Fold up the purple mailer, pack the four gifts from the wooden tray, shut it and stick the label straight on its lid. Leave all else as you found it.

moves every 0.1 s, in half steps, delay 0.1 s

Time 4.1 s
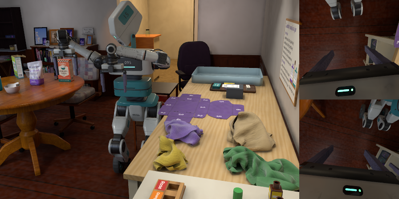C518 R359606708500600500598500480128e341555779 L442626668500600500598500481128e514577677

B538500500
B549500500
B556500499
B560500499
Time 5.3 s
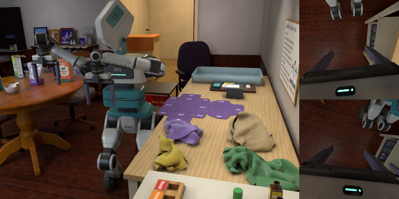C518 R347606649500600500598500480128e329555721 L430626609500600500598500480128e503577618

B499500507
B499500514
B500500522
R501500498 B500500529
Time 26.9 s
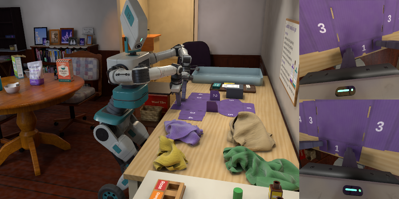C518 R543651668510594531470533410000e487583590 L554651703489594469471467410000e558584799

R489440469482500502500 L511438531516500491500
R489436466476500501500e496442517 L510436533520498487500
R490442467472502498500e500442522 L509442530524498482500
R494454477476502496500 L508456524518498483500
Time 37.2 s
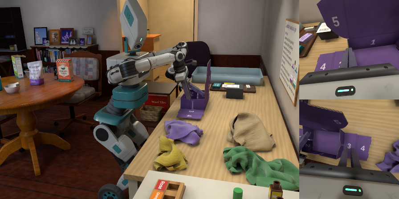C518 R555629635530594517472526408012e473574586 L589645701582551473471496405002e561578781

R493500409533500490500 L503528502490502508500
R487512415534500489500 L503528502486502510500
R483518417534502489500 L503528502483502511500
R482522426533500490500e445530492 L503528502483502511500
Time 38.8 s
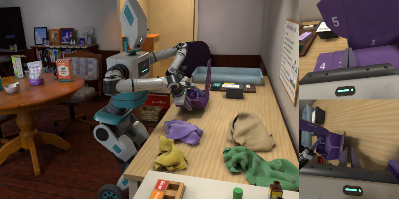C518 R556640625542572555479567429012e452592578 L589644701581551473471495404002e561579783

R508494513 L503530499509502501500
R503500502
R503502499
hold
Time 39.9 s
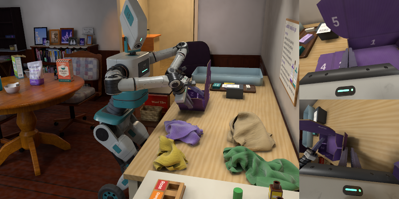C518 R557638628543572555479567429012e454591578 L589644701582551474471499404002e562578780

R506498509502500501538
R510492521504500501500
R515488536506500499500
R517490547508500498500
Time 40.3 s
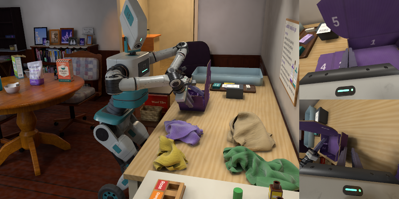C518 R558637631543571556479568430029e455591578 L589645701582551475470500404002e562578780

R518498553508500498500
R518506553506500499500
R517508550499500502500
R517506547491500503500e537476510
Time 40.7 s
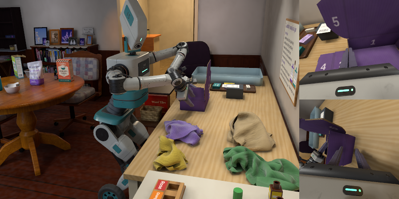C518 R561636642544567559480572433050e460591579 L589645701582551474470500405002e562578780

R517504543481500507500
R516502542475498510500
R514502540469498511500
R512506532463500512500
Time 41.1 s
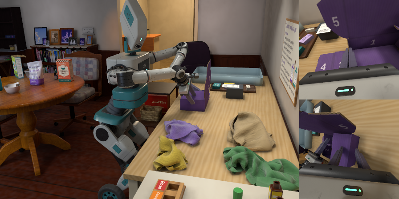C518 R564636651540578549477560423050e469584582 L589645701582551475470500404002e562578780

R508510520459500511500
R506512509458500513500
R505514503458500513500
R503516502458500513500
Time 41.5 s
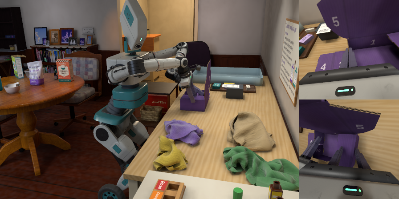C518 R565637654532592523473532409050e483572591 L589645701582551474470500405002e562578780

R503522502458500513500e559454570
R504528501462500513500 L503528502e502504494
R506540499476500508500 L503524502501500503500
R507552497 L501518503502500501500
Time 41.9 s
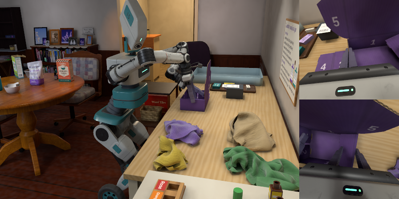C518 R565641655524597494471502404051e496563605 L589645701582551474470500405002e562577779

R506558499 L501512503500500500500
R506554499 L499506502499500497500
R503534499
R501514498
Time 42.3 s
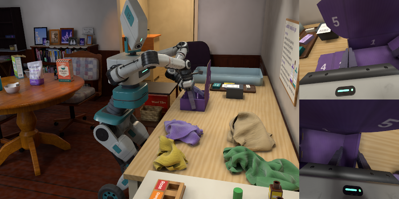C518 R566652655523597493471500404051e500566607 L589644701582551474470500405002e562577779

R501502498500500500497
R501502498500500500496
R501502498500500500509
hold
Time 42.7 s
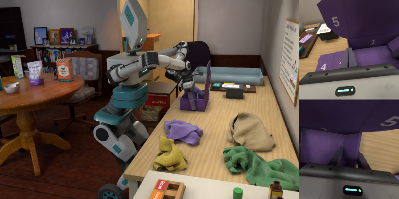C518 R566652654523597493471500404048e500567607 L588644701582551474470500405002e562577779

R501500503
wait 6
R500500500
R500498500
hold
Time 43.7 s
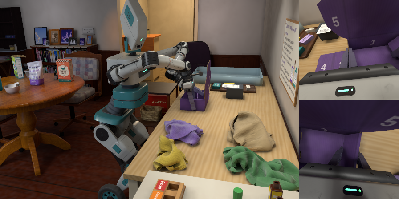C518 R566652654524597493471500404050e500567607 L588644701582551474470500405002e562577779

R500500500
hold
R500500500500500500490
R498500496500500500490
R498500492500500500490
R498500492500500500490
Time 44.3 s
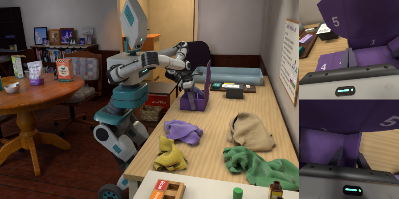C518 R566652654524597493470500404045e499567606 L588644701582551474470500405002e561577780

R498500492499500502490
R498500492499498502490
R498500492500498500490
R497500491500500500490
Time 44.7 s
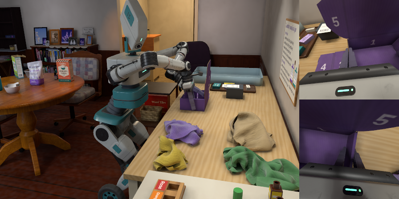C518 R565652652523597493471500404026e498567605 L588644701582551474471500404002e562577779

R498500492500500500490
R499500494500500500492
R500500500500500500494
hold
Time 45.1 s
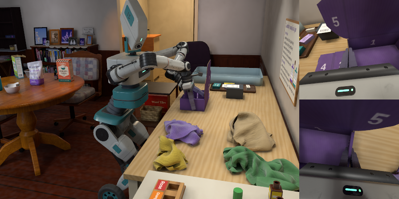C518 R565652650523597493471500404009e497567604 L588644701582551475471500404002e562577779

hold
L500504500500500500514
L498498499
R502500501 L496486499
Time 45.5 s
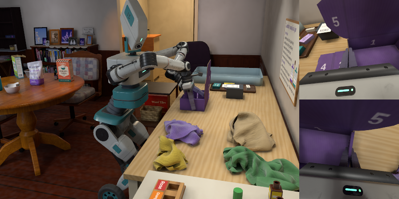C518 R565652650523597492470499404008e497567604 L588644701582552475471500404002e562577779

L493468500
L491450503
L483440501501502498500e486458514
L463450476499512497500e489464495
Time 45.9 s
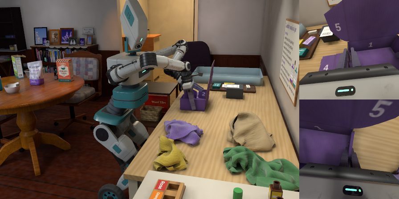C518 R565652650523597493471500404008e497567604 L586636701582551474470500404016e560574781

L443470448498522496500e498478474
L429486429498530496500e503490456
L422494419498534496500e504494447
L418496417498536496500e501496443
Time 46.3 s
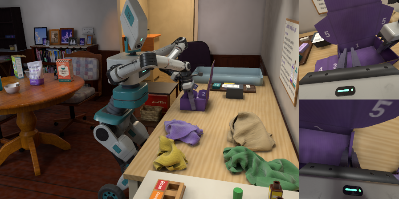C518 R565652650523597493471500404008e497567604 L573630690577548459454499411016e559568776

L417498419496536495500e501500443
L417496419496536495500e498502441
L424498419498532496500e496502440
L447500424499522497500e493504438
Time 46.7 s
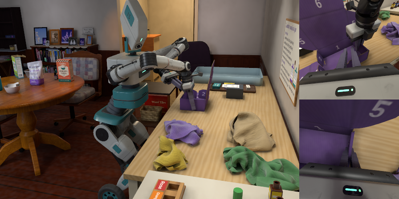C518 R565652650523597493471500404008e497567604 L555629672566545439432500427016e559567763

L467504430498510499500e493508438
L478508435e490510436
L487510441500502500500e489512445
L492518461e494514462
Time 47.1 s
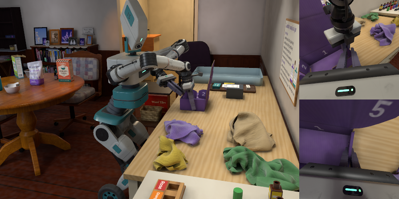C518 R565652650523597493471500404008e497567604 L548630656562544435427500432016e557569748

L496526485
L499530497
L501536503
L501538506
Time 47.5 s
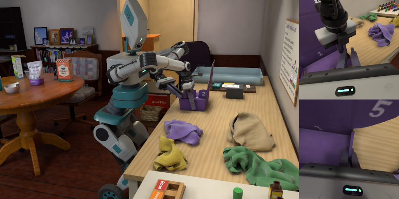C518 R565652650523597493471500404008e497567604 L547633652562541433427500432016e556572742

hold
hold
R500498500500500500507
L503540507
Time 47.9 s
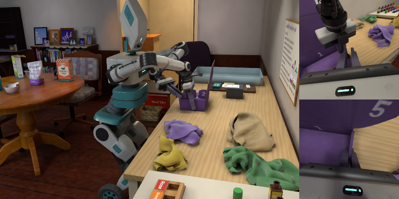C518 R565652650523597493471500404008e498567604 L547633652563539433427501432016e556573741

L504542505
L504544505
hold
L503546507
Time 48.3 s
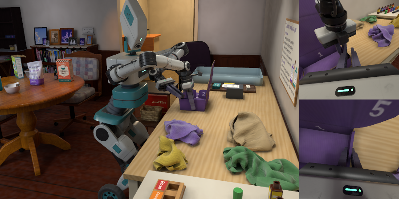C518 R565652650523597493471500404015e497567604 L547633652563538432426501432016e556574741

L503548507
hold
L504502498500500500500
hold
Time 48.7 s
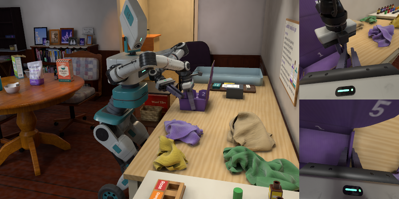C518 R565652650523597493471500404016e497567604 L547633653563537432427501432015e556574741

R501502498 L504504498
hold
hold
R497498501500500500497
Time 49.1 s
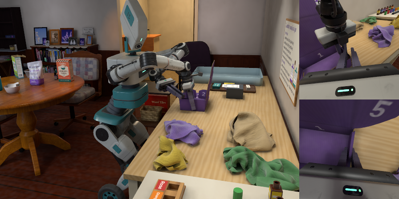C518 R565652650523597493471500404015e497567604 L547633652563536432426501432016e556574740

R494496501
hold
R500500500500498500497
hold
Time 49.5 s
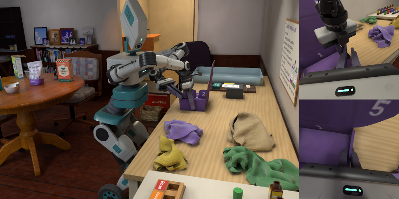C518 R564651650523597493471500404010e497567604 L547633652563537432426501432016e556574741

R502500501500500500497
hold
hold
L498500506506500509500
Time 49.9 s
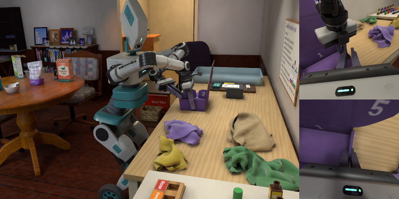C518 R564651650523597493471500404009e497567604 L547633652563537432427501432016e556574741

L497498508510498514500
R500500500 L496504509508498510500
L498510506504500505500
R498504499 L499520504
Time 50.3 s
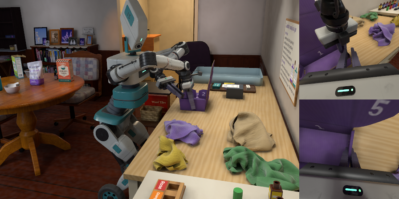C518 R564651650523597493471500404009e497567604 L547633653561544435427500432016e556573743

R498506499 L501528503
R498510499 L499536504
R500512500 L498542506e502512494
L498544506
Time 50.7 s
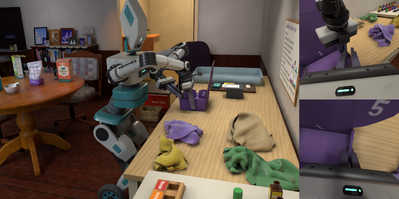C518 R564651650523597493471500404009e497567604 L547633653562541433427500432016e557574743

hold
hold
hold
hold
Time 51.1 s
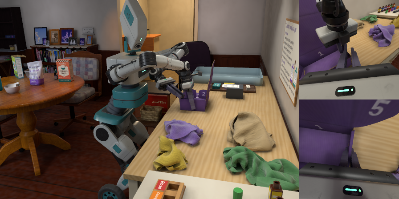C518 R564651650523597493471500404009e497567604 L547633653563539433427500432016e557574742

hold
hold
hold
hold
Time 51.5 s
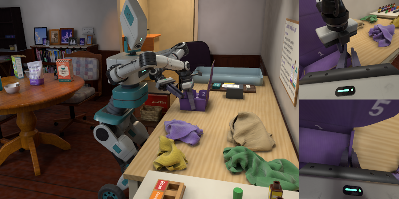C518 R564651650523597492471500404009e497567604 L547633653563539433427500432016e557574742

hold
hold
hold
hold
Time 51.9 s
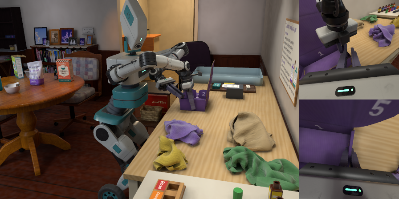C518 R564652650523597492471499404009e497567604 L547633653563539433427500432016e557574742

hold
hold
hold
hold
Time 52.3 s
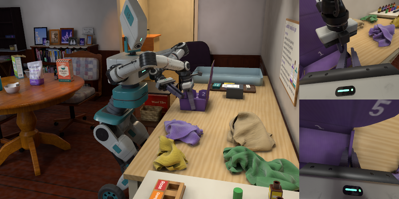C518 R564652650523597492471499404009e497567604 L547633653563539433427500432016e557574742

hold
hold
R498512499 L498544503
R498516499 L498546503
R498520499
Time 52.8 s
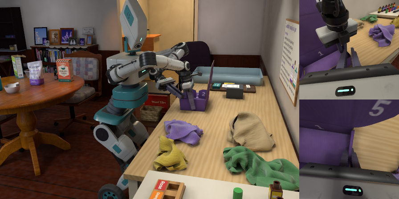C518 R564652650523597492471500404009e497567604 L547633653563539433427500432016e557574742

R498522499 L498548503
hold
L499548504
hold
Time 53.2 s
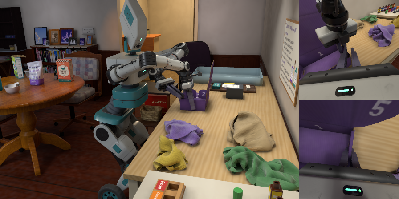C518 R564652650524597492471500404009e497567604 L547633653563539433427500432016e556574741

hold
R498524499 L500550507
L500552507
R498524499
R498524499
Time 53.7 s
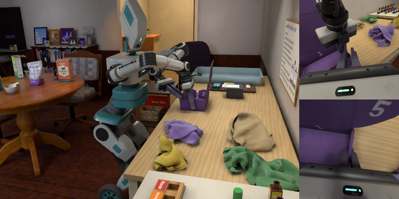C518 R564652650524597492471499404009e498567604 L547633653563538433427500432016e557575741

hold
hold
R498512499501500503506
R498502499
R498500499
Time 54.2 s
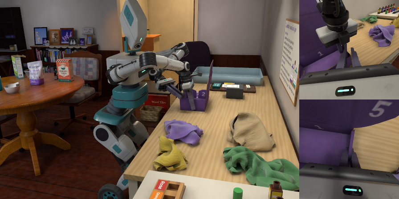C518 R564652650524597492471499404009e497567604 L547634653563538433427500432016e557575741

R504504498500500500500 L504502498500500500500
hold
L502504497
hold
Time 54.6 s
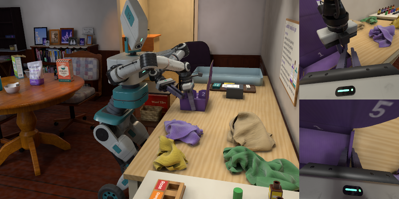C518 R565653650523597492471499404015e497568604 L548633653564537432427501432016e556575741

R500500500
L500502500502500504500
R499500502 L499494502507500507500
R498498503502500501500 L498484503509500511500
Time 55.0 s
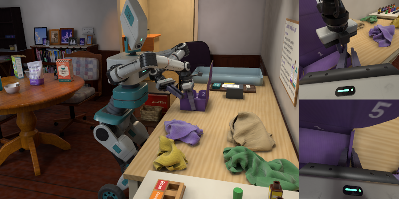C518 R565652650523597492471499404015e497567604 L547633653563540433427500432016e557575742

L499484502507500507500
hold
hold
hold
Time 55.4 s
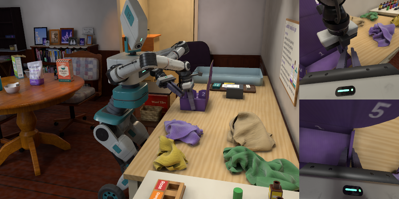C518 R564652651523597493471500404015e497567604 L547631653561545435427500431016e557572744

hold
hold
R499502502
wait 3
R500502500500500500492 L505496522501500506496
L511488545501498510500e510488554
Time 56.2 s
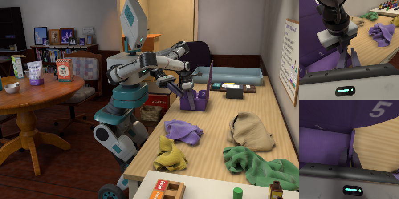C518 R564652651523597493471500404015e497567604 L547631653561545435427500431016e557572744

L522482572502494516500e512480590
L529480591503492521500e510482622
L537484599505490525500e503490644
R500500500503500499500 L546492597506490528500e490502649
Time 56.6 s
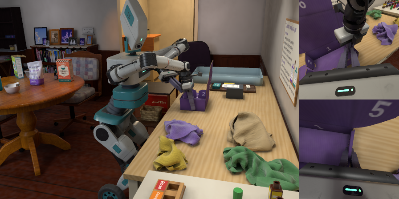C518 R564652651523597493471500404009e497567604 L551627668558553438430493429012e559568764

R500500500503500499497 L551500594507488533500e478512649
R500500500503500499500 L555504591506488535500e466520638
R500500500504500498500 L557504591506488535500
L559504592507486536500
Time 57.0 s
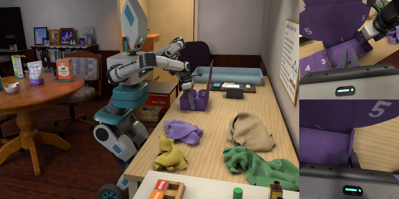C518 R564652651523597495471502404009e497568603 L562627689548568444439480423012e555571796

R501500498503500499500 L556504592507486536500
R500500500503500499500 L555504591507488536500
R500500500504500498500 L554504593507488536500
R500500500506500499500 L552504592506488535500
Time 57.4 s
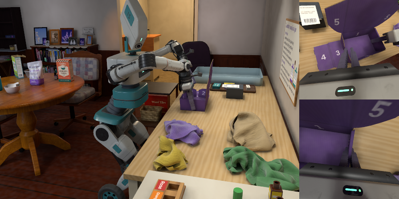C518 R564652651524597497471504404009e496568602 L575627709533581452454469417012e546578816

R500500500506500499500 L550504591504488534500e477514528
R500500500506500499500 L549506590501490532500e479514524
R498500499509500497500 L542508585489494524500e470528535
R500500500513500494500 L531516583479498517500
